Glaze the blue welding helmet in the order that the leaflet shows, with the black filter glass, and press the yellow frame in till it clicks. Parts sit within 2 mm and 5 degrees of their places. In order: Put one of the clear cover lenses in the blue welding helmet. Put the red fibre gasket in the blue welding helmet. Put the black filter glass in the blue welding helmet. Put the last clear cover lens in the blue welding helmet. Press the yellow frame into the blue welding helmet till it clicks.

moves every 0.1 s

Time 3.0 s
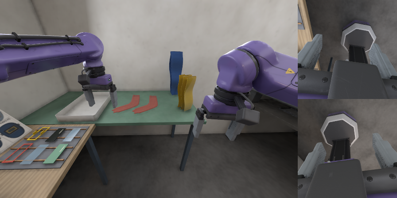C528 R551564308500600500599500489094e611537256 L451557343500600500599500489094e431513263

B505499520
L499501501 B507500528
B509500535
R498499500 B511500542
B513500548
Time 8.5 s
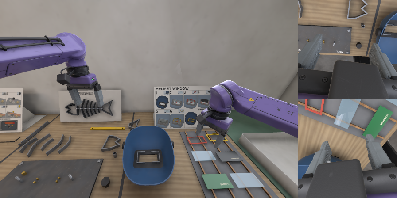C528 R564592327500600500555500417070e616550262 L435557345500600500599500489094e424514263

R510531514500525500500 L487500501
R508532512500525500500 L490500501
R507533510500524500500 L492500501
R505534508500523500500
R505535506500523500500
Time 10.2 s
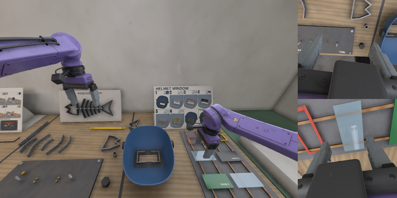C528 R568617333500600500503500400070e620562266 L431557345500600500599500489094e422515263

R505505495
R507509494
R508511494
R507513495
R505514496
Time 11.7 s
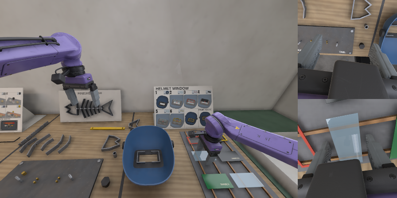C528 R571625330500600500503500400070e622566264 L431557345500600500599500489094e422515263

hold
hold
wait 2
R500500500500501500494
hold
hold
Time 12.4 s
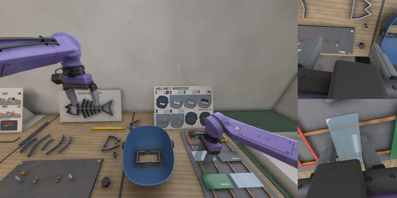C528 R571625330500600500503500400050e622566264 L431557345500600500599500489094e422515263

hold
R500488500
R499475500
R494457500
R486445500501499499500
R472442499
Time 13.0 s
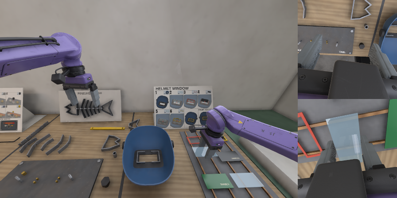C528 R569615330500600500503500400050e621561264 L431557345500600500599500489094e422515263

R458447499502500498500
R445457499
R437468499502500499500
R431479498502500499500
R429487498e460489532
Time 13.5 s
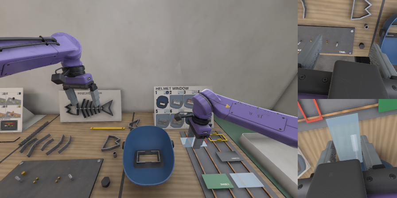C528 R549598330502600503503503400050e610551272 L431557345500600500599500489094e422515263

R427493498502500500500
R426497498502500500500
R426499498503500500500
R426502498
R428509499503500500500
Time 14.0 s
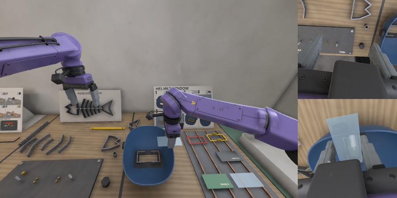C528 R521597329504600505503505400050e591548284 L431557345500600500599500489094e422515263

R432519499
R445536499502500499500
R459551499502499499500
R476557500
R488556500502500500500
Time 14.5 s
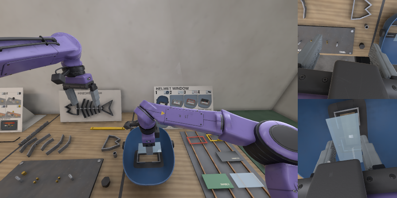C528 R500610329505600507503507400050e575553292 L431557345500600500599500489094e422515263

R496543500
R499528500
R500515500
R500508500
hold
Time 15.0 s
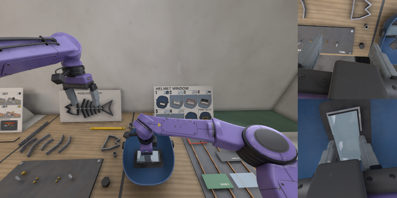C528 R499622329505599509503508400045e574559295 L431557345500600500599500489094e422515263

hold
hold
hold
R500500500501500500505
hold
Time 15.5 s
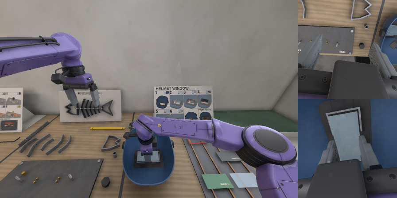C528 R499622329505599509503509400048e574559295 L431557345500600500599500489094e422515263

hold
R500500500500500500497
hold
hold
hold
hold
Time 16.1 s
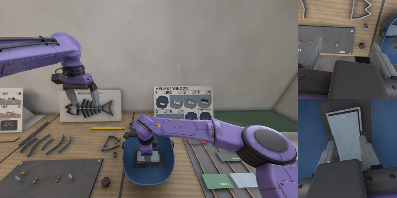C528 R499622329505599509503509400046e574559295 L431557345500600500599500489094e422515263

R501500500497500502514
R501500500494500504500
R501502501492500504500
R501503501493500504500
R501505500495500503500
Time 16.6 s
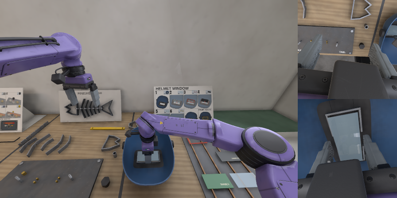C528 R499623329501600502503502400060e575561295 L431557345500600500599500489094e422515263

R500505500
R500504500
R500503500
R500502500
hold
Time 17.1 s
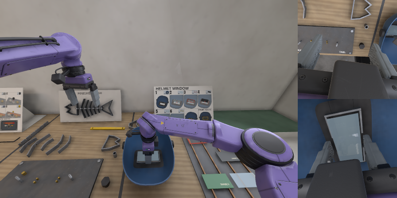C528 R499624330500600500502500400060e576563295 L431557345500600500599500489094e422515263

R500501500
hold
hold
R500501499
R500501499500500500485
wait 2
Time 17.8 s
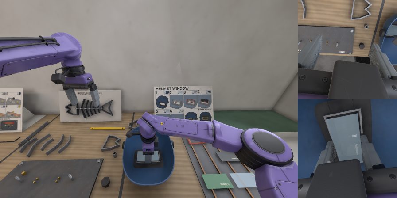C528 R499625329500600500502500400050e576563296 L431557345500600500599500489094e422515263

hold
hold
R501500500500500500494
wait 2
R500500500
hold
R500499500
R500498500
R501496500503500498500
R501494500505500497500
R501494499507500495500
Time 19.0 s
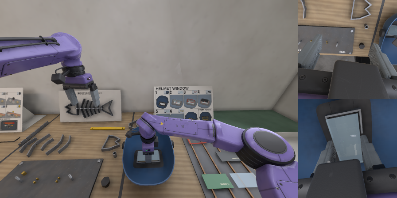C528 R500623329502600503502503400050e576562295 L431557345500600500599500489094e422515263

R501495499507500495500
hold
R501498500503500498500
hold
hold
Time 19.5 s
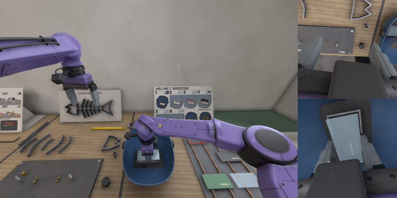C528 R500622329506599509503509400050e575559295 L431557345500600500599500489094e422515263

hold
R500501499
R500503499
R501504499
R501504499
R500503499
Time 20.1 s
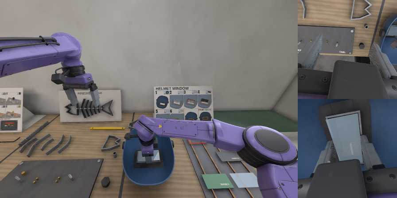C528 R500623329506599509503509400050e575560295 L431557345500600500599500489094e422515263

R499502498
R498502498497500500500
R498503499495500500500
R499505500493500502500
R500506500493500503500
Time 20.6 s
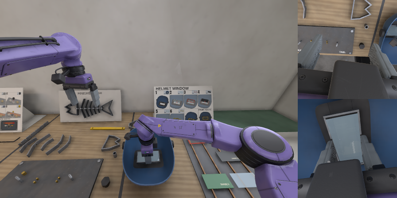C528 R500625329505600504503504400050e574561295 L431557345500600500599500489094e422515263

R500508500494500505500
R501508501497500505500
R501507500
R501505500
R500503500
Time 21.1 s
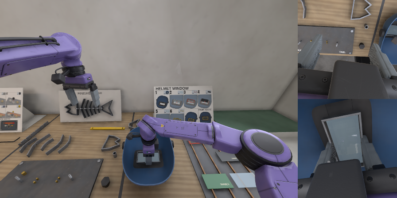C528 R500627329500600500503500400050e576564296 L431557345500600500599500489094e422515263

hold
hold
hold
R500500500500500500515
R500500500500500500506
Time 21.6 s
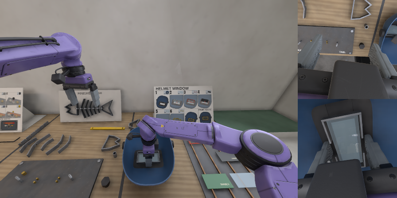C528 R500628329500600500503500400065e577564296 L431557345500600500599500489094e422515263

hold
hold
hold
hold
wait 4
R500488499
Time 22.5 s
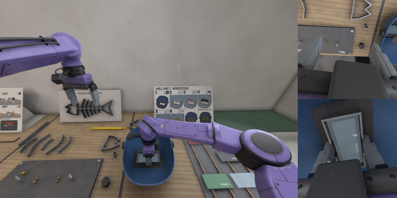C528 R500628329500600500503500400056e576564296 L431557345500600500599500489094e422515263

R501475500500500500514
R504457501
R510445503
R520440507500499500500
R531441511
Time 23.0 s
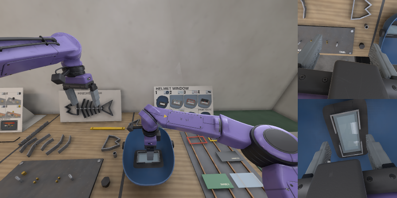C528 R502612330500600500503500400070e578556293 L431557345500600500599500489094e422515263

R544451515e525480484
R554461519499499500500
R561474522
R566485524
R568493524500499500500
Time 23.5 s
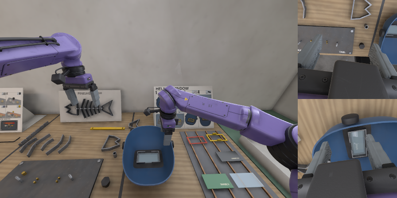C528 R522598337499600500504500400070e589551287 L431557345500600500599500489094e422515263

R569498524
R569502524500499499500
R569506525500499499500
R568510525500499499500
R567515524
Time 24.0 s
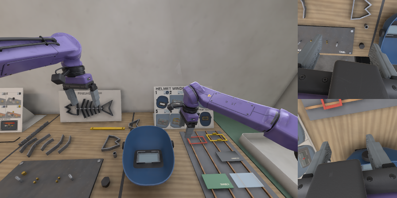C528 R549598347499600500506500400070e600552281 L431557345500600500599500489094e422515263

R563524522
R557533520500499499500
R542541515
R527544509
R513537504
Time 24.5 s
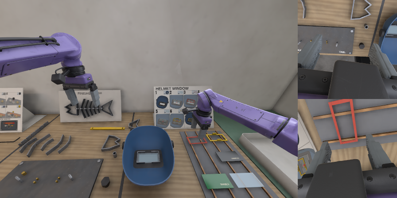C528 R569611354500600499507499400070e606558279 L431557345500600500599500489094e422515263

R505526501
R502514501501500500500
hold
R500502500
hold
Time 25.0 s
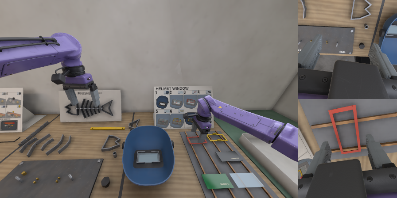C528 R571618354500600500507500400070e608561279 L431557345500600500599500489094e422515263

hold
R500500500
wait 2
R502506500
R505512500
R506517500
R505518500
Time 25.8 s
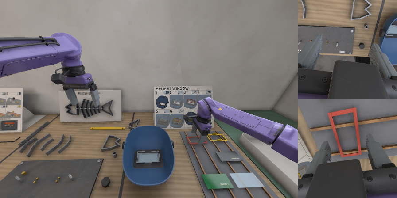C528 R572621354500600500507500400070e609562279 L431557345500600500599500489094e422515263

R503516500
R501512500
R500508500
hold
hold
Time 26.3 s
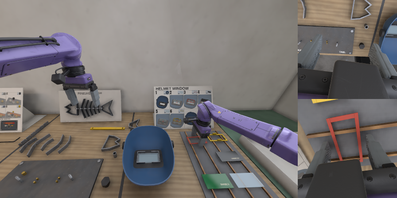C528 R573625354500600500507500400070e609565279 L431557345500600500599500489094e422515263

hold
R500500500500500500475
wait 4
R500500500500500500494
hold
hold
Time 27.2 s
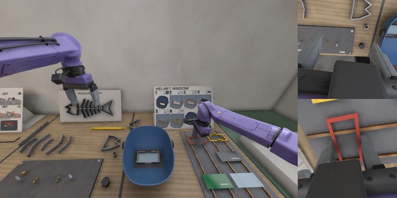C528 R573625355500600500507500400050e609565279 L431557345500600500599500489094e422515263

R500488500
R499474499501500500500
R493455497
R484444494502501499500
R469441489
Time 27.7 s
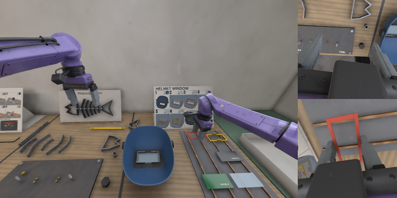C528 R570612354500600502506502400050e608560278 L431557345500600500599500489094e422515263

R456447484501501498500e485476501
R444459480501501498500
R437470477
R432480476502501499500
R430488475
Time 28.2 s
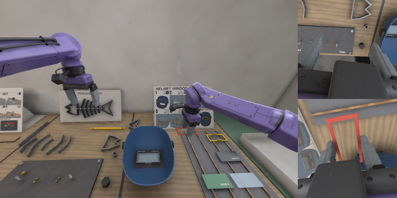C528 R547598346503600504505503400050e601552280 L431557345500600500599500489094e422515263

R428493474502501500500
R428497474502501500500
R428499474
R428501474502500499500
R430508474
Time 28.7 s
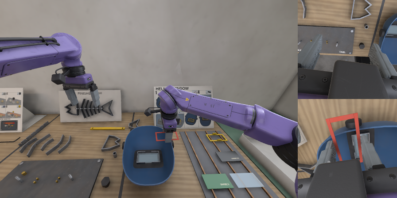C528 R519597336504600506504506400050e588549286 L431557345500600500599500489094e422515263

R433517475502501499500
R444534480
R458549485502501500500
R474558491
R487557495502500500500e494531514
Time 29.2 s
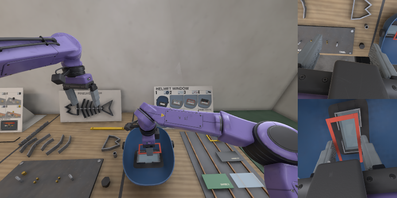C528 R501612329506600508503508400050e576553292 L431557345500600500599500489094e422515263

R495545498
R498529499
R500516499
hold
hold
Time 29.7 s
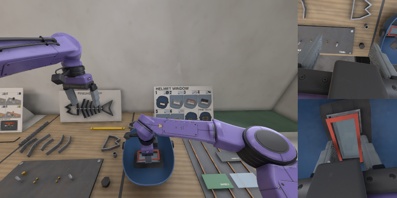C528 R500622329505599509503509400050e575560295 L431557345500600500599500489094e422515263

hold
R500501500
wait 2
R500501500
R500503500
R500504500
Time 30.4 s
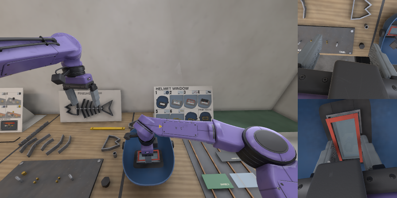C528 R500623329505599509503509400050e575560295 L431557345500600500599500489094e422515263

R500504500
R499503499
R499502498
R498502498497500500500
R499503499494501500500
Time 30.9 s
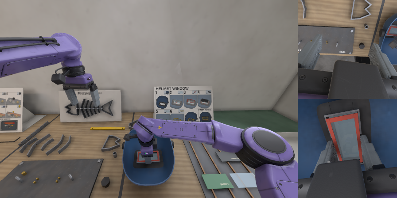C528 R499624329505600508503508400050e575561295 L431557345500600500599500489094e422515263

R499505500492501501500
R500506501493500503500
R500507501495500504500
R500507501497500505500
R501506500
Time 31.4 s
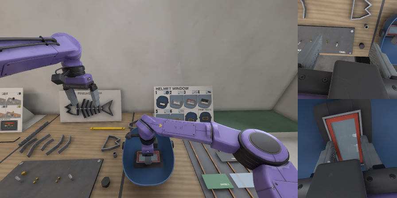C528 R499627329501600500503500400050e575564296 L431557345500600500599500489094e422515263

R501505500
R500503500500500501500
R500501500
hold
hold
R500500500500500500514
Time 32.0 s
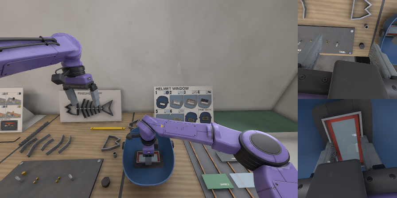C528 R499627329500600500503500400050e576565296 L431557345500600500599500489094e422515263

R500500500500500500506
hold
hold
hold
hold
R500488500
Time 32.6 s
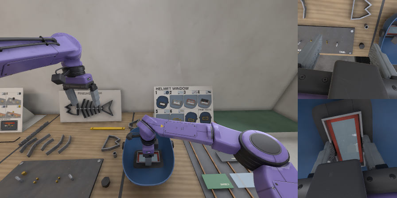C528 R499627329500600500503500400056e576565296 L431557345500600500599500489094e422515263

R501475500500500500514
R505457500
R512444500
R523439500
R536442500
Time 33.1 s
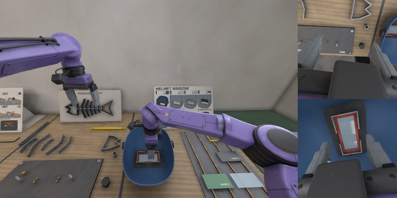C528 R504610329500600500503500400070e579557293 L431557345500600500599500489094e422515263

R549452499
R560463500
R568476500
R572486500
R574493500
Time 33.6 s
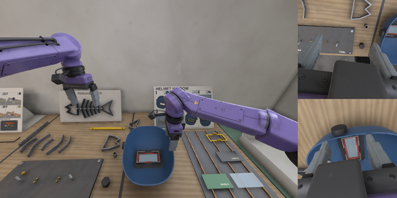C528 R528597329499600500503500400070e595550283 L431557345500600500599500489094e422515263

R575498500
R575500500499499499500
R576502500
R576503500
R576505500
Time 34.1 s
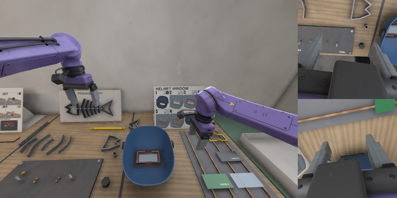C528 R557597329500600500503500400070e612552270 L431557345500600500599500489094e422515263

R575507500e532515466
R575509500500500500500
R575512500
R574515500
R571523500
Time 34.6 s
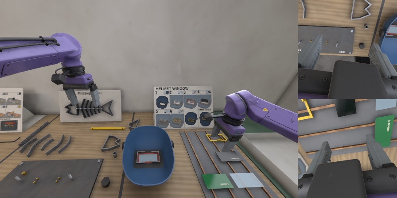C528 R585601329499600500503500400070e624558257 L431557345500600500599500489094e422515263

R565531500
R550540500
R533544500500499499500
R518537500
R508526500
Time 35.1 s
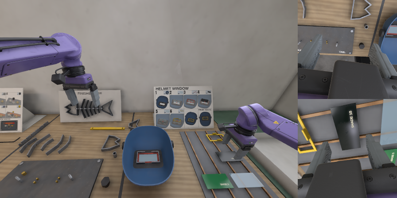C528 R601615330499600500504500400070e628565250 L431557345500600500599500489094e422515263

R502514500500500499500
R500507500
hold
R500502500
hold
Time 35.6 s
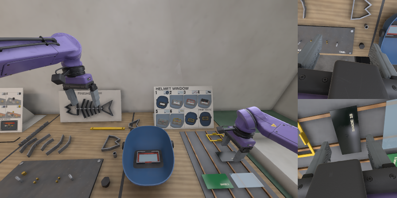C528 R602618330500600500504500400070e629566250 L431557345500600500599500489094e422515263

hold
hold
R502506499
R504512498
R505517498
R504517499
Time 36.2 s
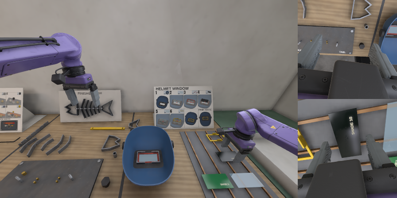C528 R603621329500600500504500400070e629567250 L431557345500600500599500489094e422515263

R503515499
R501511500
R500507500
R500504500
hold
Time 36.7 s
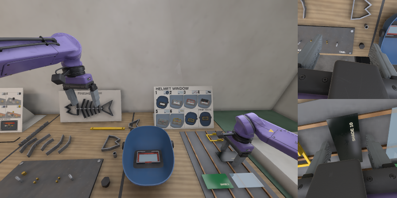C528 R603625329500600500504500400070e630569249 L431557345500600500599500489094e422515263

hold
hold
R500500500500500500475
hold
hold
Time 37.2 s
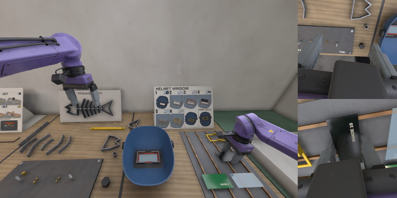C528 R603625329500600500504500400051e630569249 L431557345500600500599500489094e422515263

hold
hold
R500500500500500500494
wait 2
R499488500
R497474500
R487458500501500499500
R474448500501500499500
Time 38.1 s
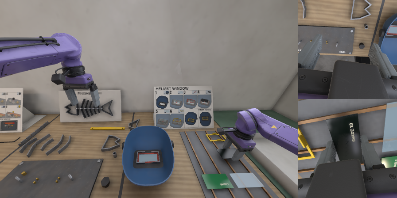C528 R601617329500600501504501400050e629567249 L431557345500600500599500489094e422515263

R458449500501500499500
R445456499501500499500e487481519
R435466499
R430474499502500499500
R427480499
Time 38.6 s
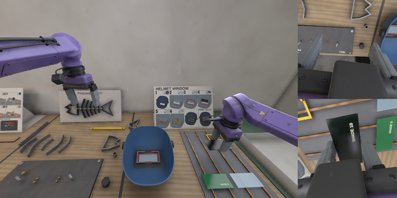C528 R579602329502600502504502400050e624559257 L431557345500600500599500489094e422515263

R425484499502500500500
R424488499502500500500
R423491499
R423494499502500500500
R422495499
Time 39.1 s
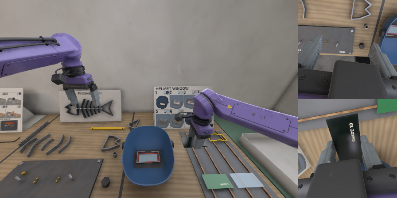C528 R550598329504600505504505400050e612552270 L431557345500600500599500489094e422515263

R422497499502500500500
R422498499
R423499499502501500500
R423500500502500500500e443498531
R425506500502500500500
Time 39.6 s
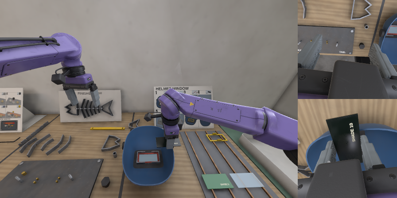C528 R519597329505600506503506400050e592548284 L431557345500600500599500489094e422515263

R428515500502500500500
R442533500
R458550500502500500500
R476559500502500500500
R488558500
